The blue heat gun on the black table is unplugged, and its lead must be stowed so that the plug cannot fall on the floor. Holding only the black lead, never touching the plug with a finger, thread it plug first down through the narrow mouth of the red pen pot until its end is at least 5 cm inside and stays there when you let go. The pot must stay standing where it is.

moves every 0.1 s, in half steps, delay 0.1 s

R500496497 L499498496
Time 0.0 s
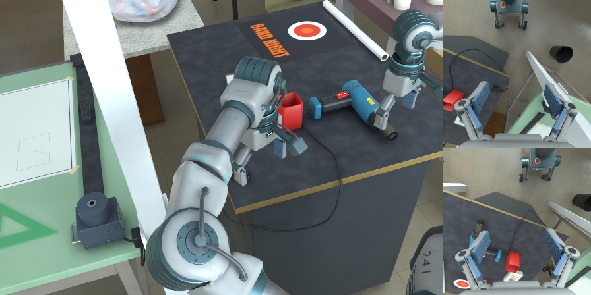C543 R587667449500600500423500436096e666628450 L507659408500600500423500436096e481619334

B501500504
B503500514
R498498497 B506499527
B509499540
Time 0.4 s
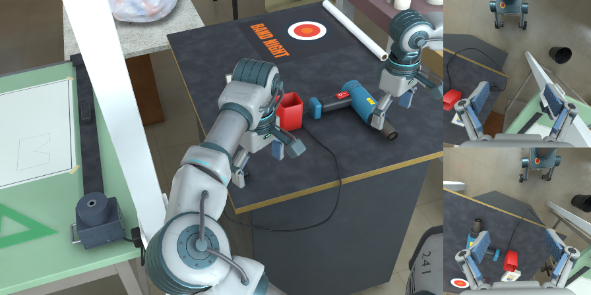C543 R582667450499600500426499433096e661628454 L504659405500600500426500433096e480619330

B511499551
B513499560
B515499568
B516499573
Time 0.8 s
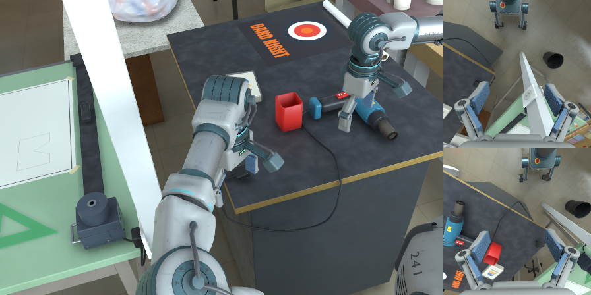C543 R559667450500600499439499421096e635628468 L490659392500600500439500421096e480619314

B517499575
B517499574
B515499570
B514499564
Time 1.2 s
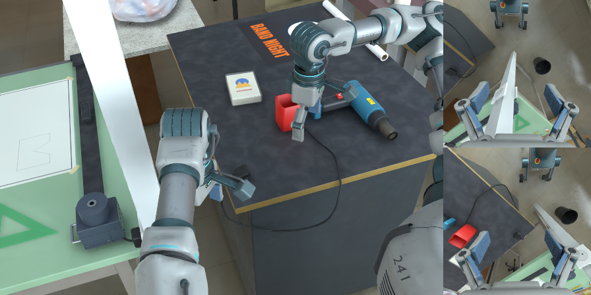C543 R527667443500600499460500408096e601628479 L474660371500600500460500408096e483619294

B512499556
B510499546
B507499534
L504496499 B505500520
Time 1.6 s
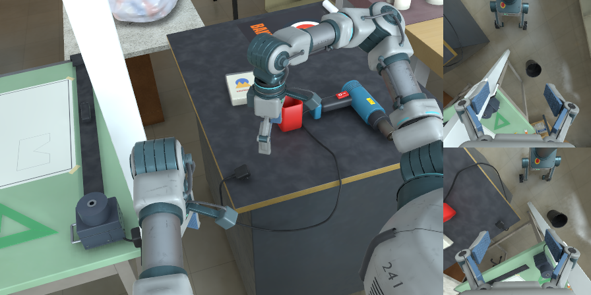C543 R513667437500600500471500404096e579628482 L469660359500600500471500404096e488619282

hold
hold
hold
hold
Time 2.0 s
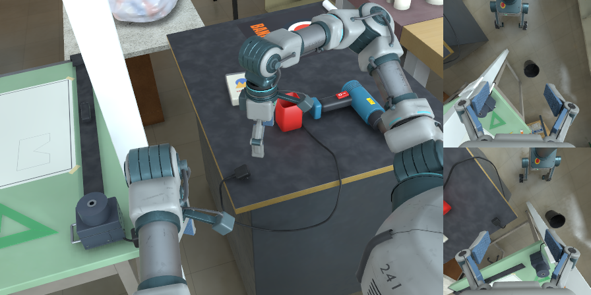C543 R511667437500600499472499404096e576628482 L469659358500600500473500404096e488619281

hold
hold
hold
hold
R500500500500506500500
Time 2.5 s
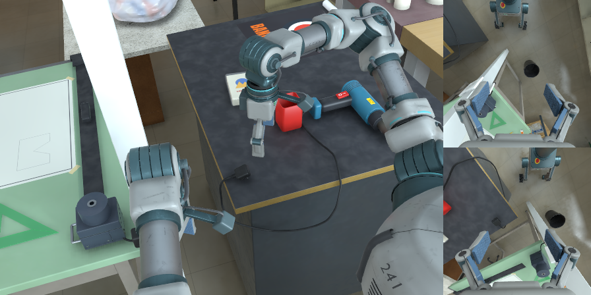C543 R511667437500600499472499404096e576628482 L469659358500600500473500404096e488619281

R497504502500512500500
R493512508503520500500
R491516511503528500495
R491520514503534500500
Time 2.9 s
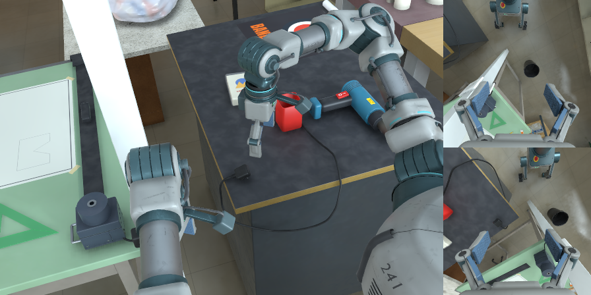C543 R510670438500600500461500408096e576629482 L469659358500600500473500404096e488619281

R489522518504536502493
R487522517504538502500e497500500
R489522515501538502500
R487522517503536500500
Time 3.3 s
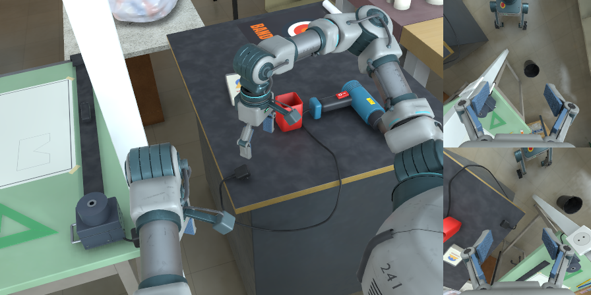C543 R507675443500600502437501422089e576630483 L469659358500600500473500404096e488619281

R487522517503538500496
R487522517504538502500
R487522517504538502500
R487522517504538502500
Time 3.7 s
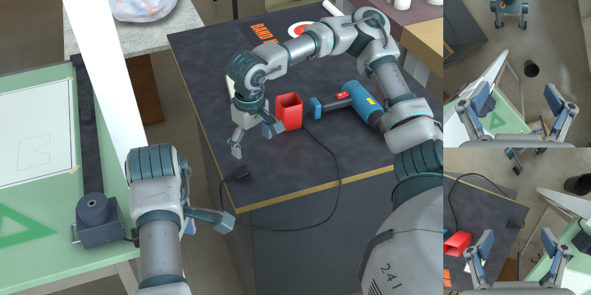C543 R504681447500600504418503443085e574631483 L469659358500600500473500404096e488619281

R489522515503536500495e490498497
R489522515503536500500
R487522517504538502500
R487522517502538503500
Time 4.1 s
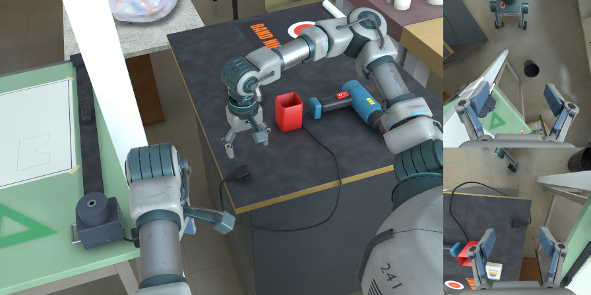C543 R501686451502600506405503469080e573631483 L469659358500600500473500404096e488619281

R489522518502538503496
R489522518503536500500
R489522515503536500500e481516501
R487522517504538502500e482520503
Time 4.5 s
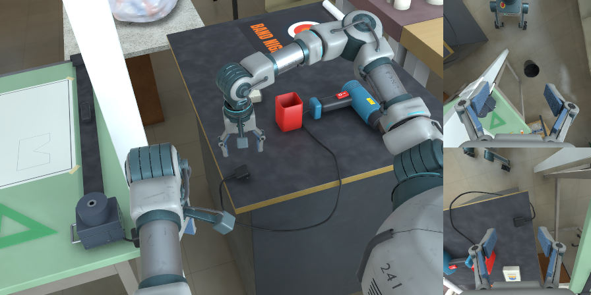C543 R498692456503600507400503497076e570634483 L469659358500600500473500404096e488619281

R487522517504538502495e483512500
R487520517503536500500e483506497
R489520515503536500500
R489522515504538502500e484520502
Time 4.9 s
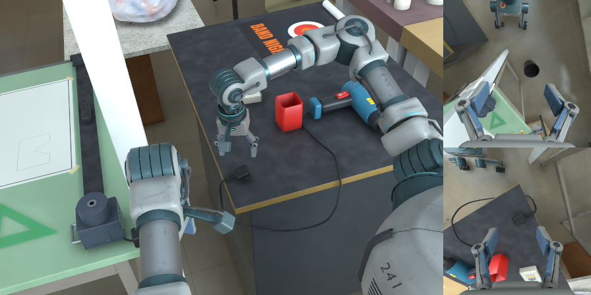C543 R495697460504600508403502526071e567636483 L469659358500600500473500404096e488619281

R487522517504538502496e482524503
R487524517503538500500
R486526515504536499497
R483528510506534495500
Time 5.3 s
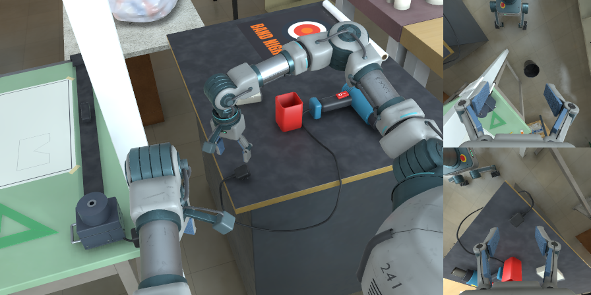C543 R491703464507599508415502552065e564639483 L469659358500600500473500404096e488619281

R478530504510532490500
R474534499512532486500
R470538497513530483495
R469540495514530482500
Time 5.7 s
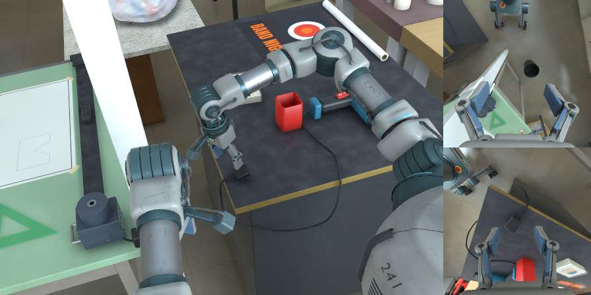C543 R485713465520597513433504574058e550641477 L469659358500600500473500404096e488619281

R469538495514530482500
R470536497513530481497
R470538497514528482495
R472538496514528482500
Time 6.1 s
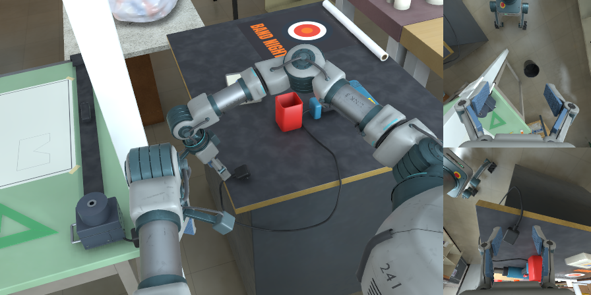C543 R479721465536592515450505586054e534648467 L469659358500600500473500404096e488619281

R472538496514528482497
R472536496513528483500
R475532496511524485500
R483522497509518489500
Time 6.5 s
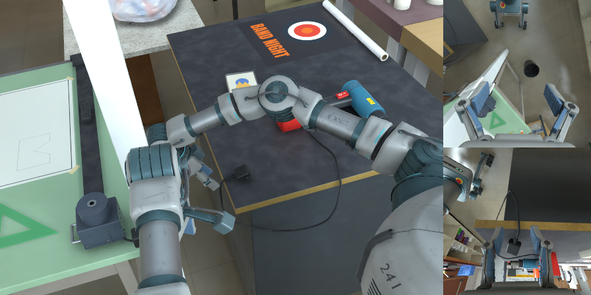C543 R472729465551585514470503595050e520661453 L469659358500600500473500404096e488619281

R492514496505512494500
hold
R503498498503500500500
hold
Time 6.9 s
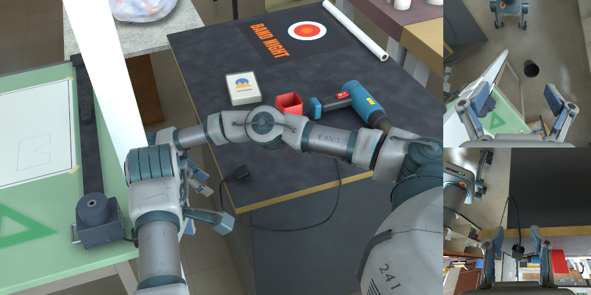C543 R469733464556582512478501597050e516667447 L469659358500600500473500404096e488619281

hold
hold
R506496498
R509500499500500500497
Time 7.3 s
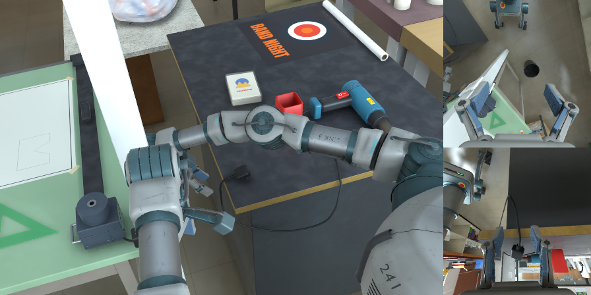C543 R469733464556582513477500597050e517666447 L469659358500600500473500404096e488619281

R514508499
R521524502500500500491
R530540503
R534544505500500500491
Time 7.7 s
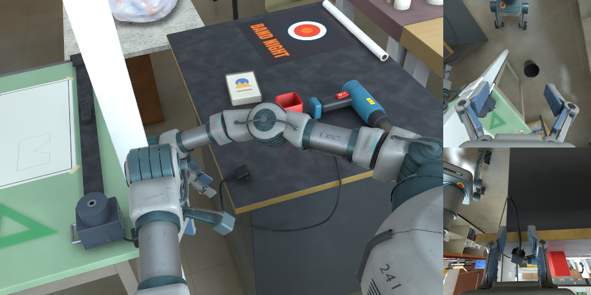C543 R473738465556582513477500597039e519667451 L469659357500600500473500404096e488619281

R534540505
R525530504500500500497
R517518503
R509506499
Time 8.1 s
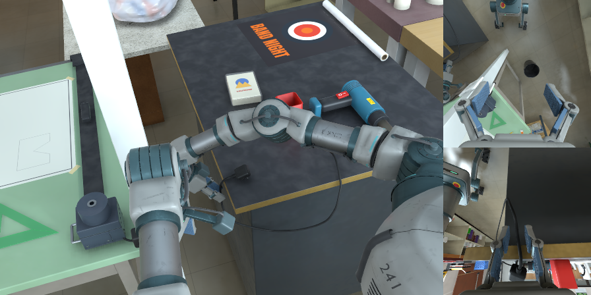C543 R478746466557581513477500597028e521669455 L469659358500600500473500404096e488619281

R506500498
hold
hold
R503496498501500502472
hold
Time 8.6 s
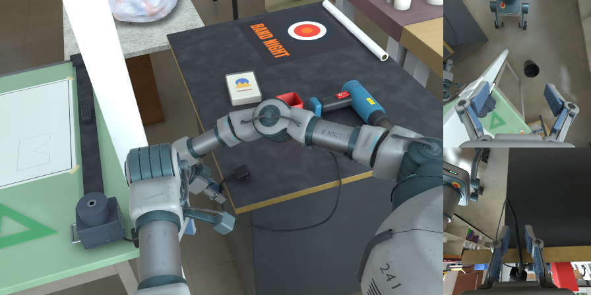C543 R478747466556582513477500597028e522669456 L469659358500600500473500404096e488619281

hold
hold
hold
hold
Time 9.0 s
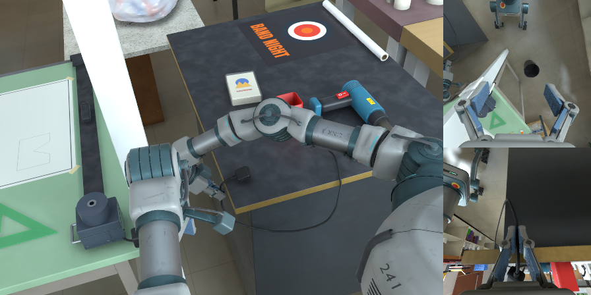C543 R478747466556582513477500597005e522669456 L469659358500600500473500404096e488619281

R500492497
R498488497
R494480495498500501500
R488472494
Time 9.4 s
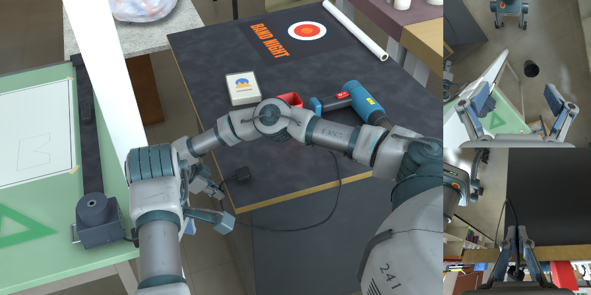C543 R478745466556582513477500597005e522668455 L469659358500600500473500404096e488619281

R485460493499500506500
R486448491499500508500
R489436491496500515500
R495430489495500524500
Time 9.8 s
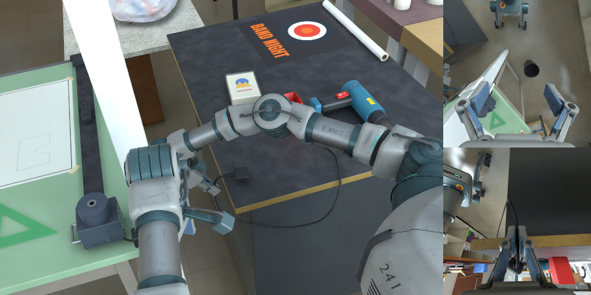C543 R474736465552585512477500597005e523661457 L469659358500600500473500404096e488619281

R502426486492500530500
R510426483492500533500
R516426478490500534500
R524428472490502534500e575448549
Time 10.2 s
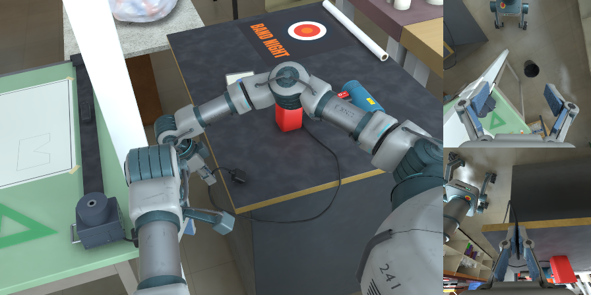C543 R474721462530595508477499597005e538647470 L469659358500600500473500404096e488619281

R530430466490502534500
R537436458491500531500
R542442452491500531500
R547446446491502529500
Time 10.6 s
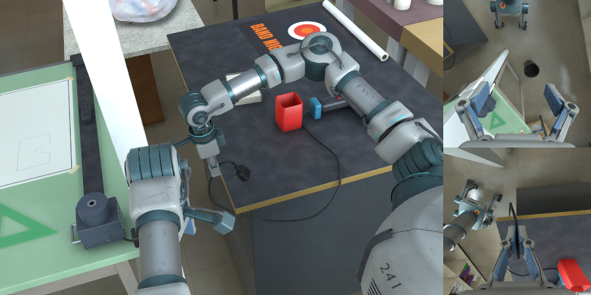C543 R482706453502600501477499597005e556639480 L469659358500600500473500404096e488619281

R554452441492502526500
R560458436494504522500
R565462440495504521500e562496517
R571464451496504518500e563500516
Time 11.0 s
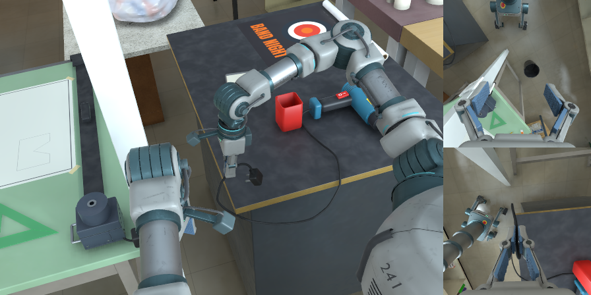C543 R493698442485599497479500598005e572638485 L469659358500600500473500404096e488619281

R575464467495504516500e573512519
R578464485496504515500
R580466504497506512500
R580466518495506511500
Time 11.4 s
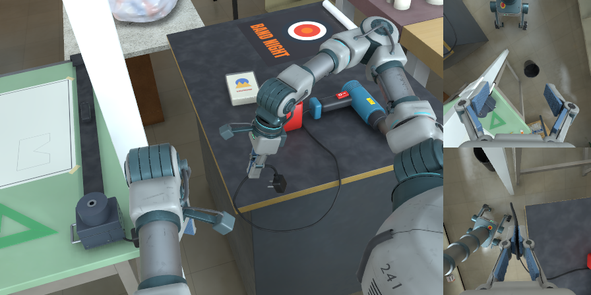C543 R509691437471596495482499598005e591644490 L469659358500600500473500404096e488619281

R574470523497506510500
R561476520499504506500
R545480514500504503500
R529486509501502502500
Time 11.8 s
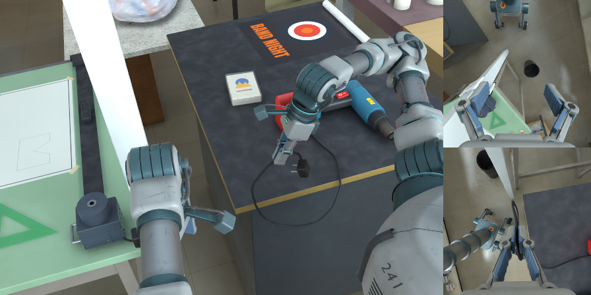C543 R524685442463593494486501599005e606656491 L469659358500600500473500404096e488619281

R515490504
R506494498500500500500
hold
hold
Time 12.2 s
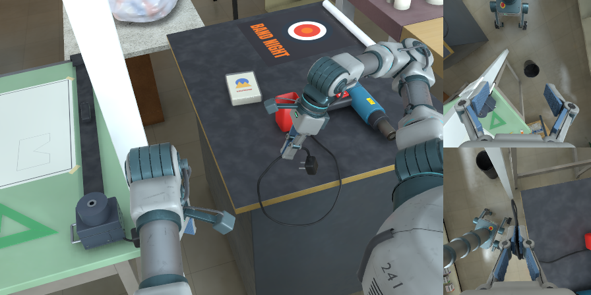C543 R526684443463593495486500599005e608658491 L469659358500600500473500404096e488619281

hold
hold
R503496498
R504494495
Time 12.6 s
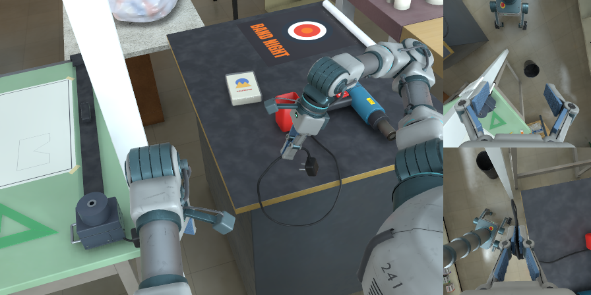C543 R526684443463593495487500599005e608658491 L469659358500600500473500404096e488619281

R504492495
hold
hold
hold
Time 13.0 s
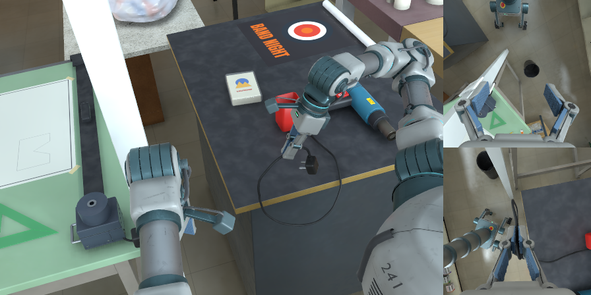C543 R527683443463593495487500599005e608658491 L469659358500600500473500404096e488619281

hold
hold
hold
hold
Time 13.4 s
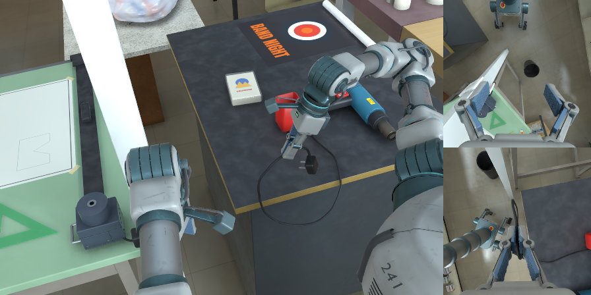C543 R527683443463593495487500599005e608658491 L469659358500600500473500404096e488619281

hold
hold
hold
hold
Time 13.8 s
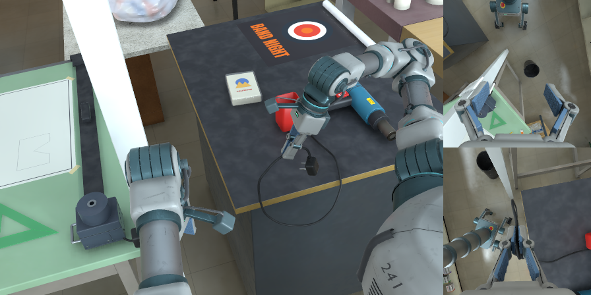C543 R527683443463593495487500599005e608658491 L469659358500600500473500404096e488619281

hold
hold
hold
hold
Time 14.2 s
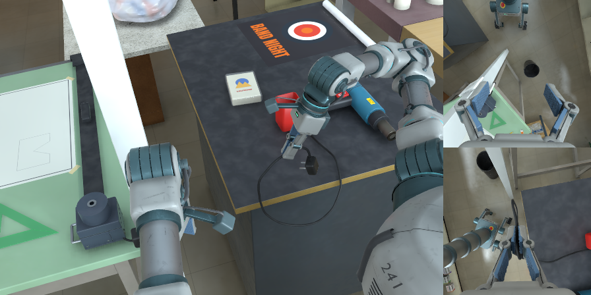C543 R527683443463593495487500599005e608658491 L469659358500600500473500404096e488619281

hold
hold
hold
hold
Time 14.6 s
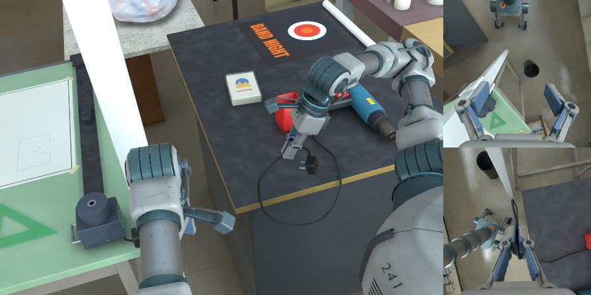C543 R527683443463593495487500599005e608658491 L469659358500600500473500404096e488619281

hold
hold
hold
hold
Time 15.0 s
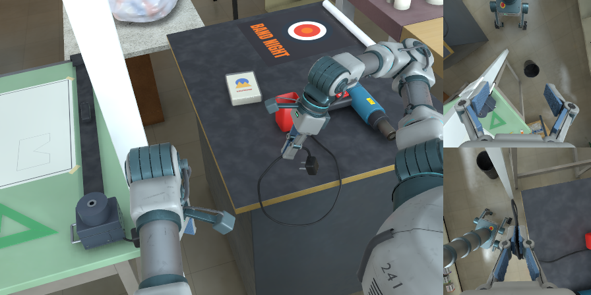C543 R527683443463593495487500599005e608658491 L469659358500600500473500404096e488619281

hold
hold
R502494506500500503500
R502492516499500506500
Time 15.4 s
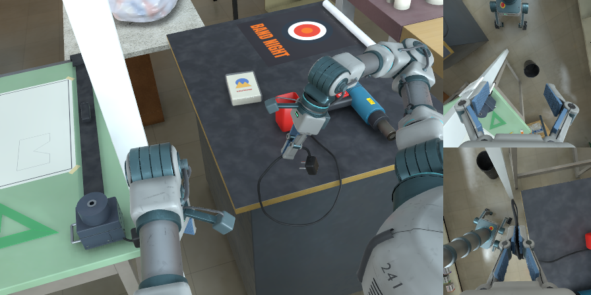C543 R526683443462592494486500599005e608659491 L469659358500600500473500404096e488619281

R502490533498498511500
R503488552496496515500
R505484571495494521500
R504480586494494526500e551582478
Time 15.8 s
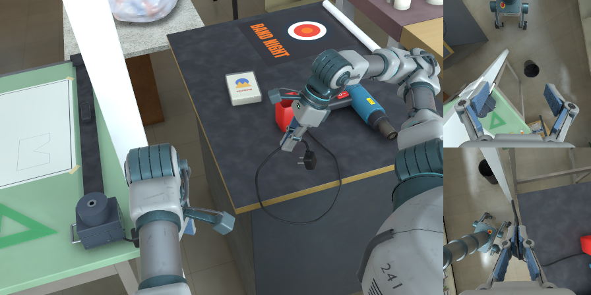C543 R527681455452587490483502599005e618671489 L469659358500600500473500404096e488619281

R504478594494494529500e541582475
R502478595495494531500
R502480595495494531500e532544476
R503482592496494528500
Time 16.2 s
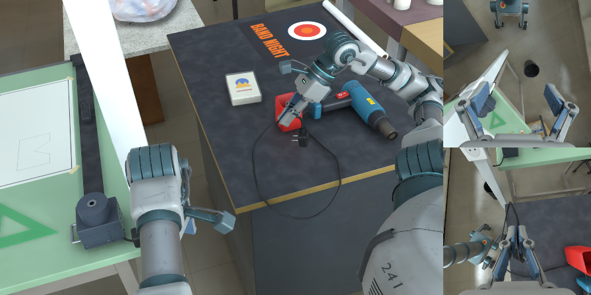C543 R527677473436575484478503598005e626686483 L469659358500600500473500404096e488619281

R503484589496494525500
R504486586496496525500
R503490582495496524500e501516494
R502494578495496521500e493510500
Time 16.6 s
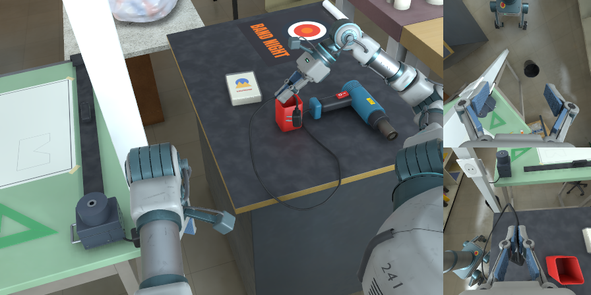C543 R527675494424561477473502596005e628690481 L469659358500600500473500404096e488619281

R503496575497496520500e498490504
R503496575497496517500e498482507
R504496574497498517500e487488509
R504496569497498517500e483490510
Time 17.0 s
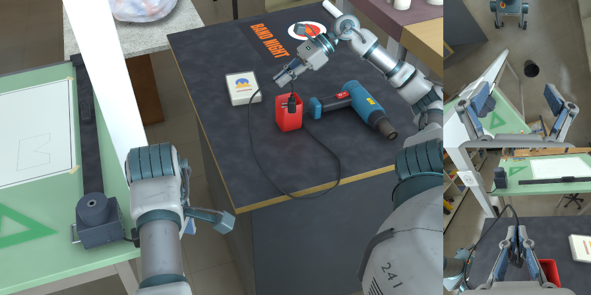C543 R528675513416547472469501595005e627688482 L469659358500600500473500404096e488619281

R502496558498498514500e487478512
R503496545498498511500e491472511
R502496530499500508500e493480508
R502496516499500506500
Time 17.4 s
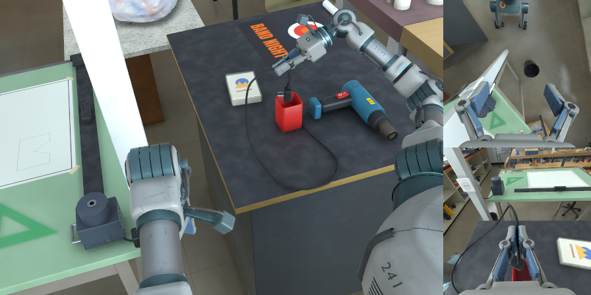C543 R528675524413539470467500594005e625684484 L469659358500600500473500404096e488619281

R501494504
hold
hold
hold
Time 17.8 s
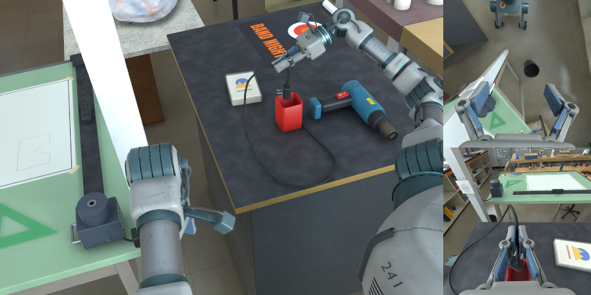C543 R528675526413538470467500594005e624684484 L469659358500600500473500404096e488619281

hold
hold
R502496496
hold
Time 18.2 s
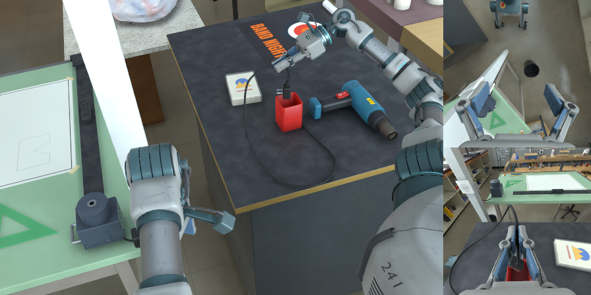C543 R528675526413538470467500595005e624684484 L469659358500600500473500404096e488619281

hold
hold
hold
hold
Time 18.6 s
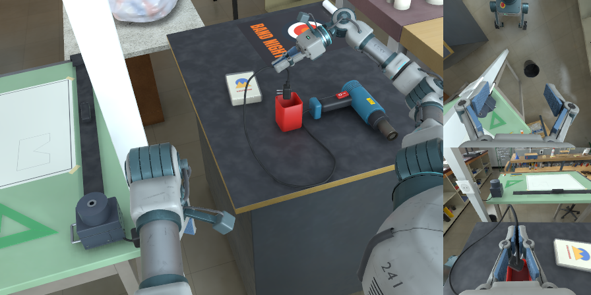C543 R528675526413538470467500594005e624684484 L469659358500600500473500404096e488619281

R504496499
R507498500
R511498502
R512500503
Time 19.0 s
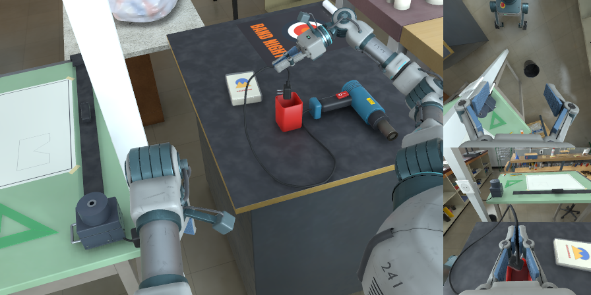C543 R529675526413538470467500594005e625684484 L469659358500600500473500404096e488619281

R514500505
R511500505
R511504505
R510510503
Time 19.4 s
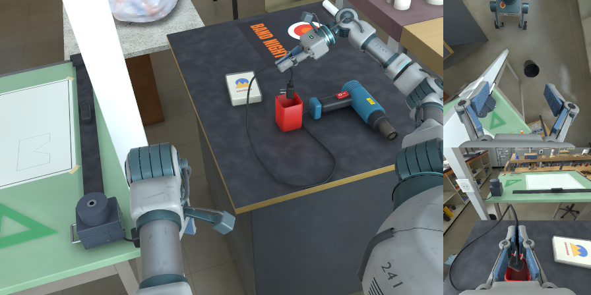C543 R531677528412538470467500595005e625684484 L469659358500600500473500404096e488619281

R506520498
R502528496
R502532496
R503532498
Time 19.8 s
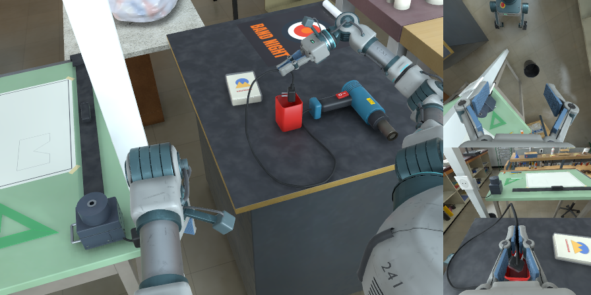C543 R532682529412538470467500594005e626686483 L469659358500600500473500404096e488619281

R502534496e499516496
R502540496
R502548496
R502552496
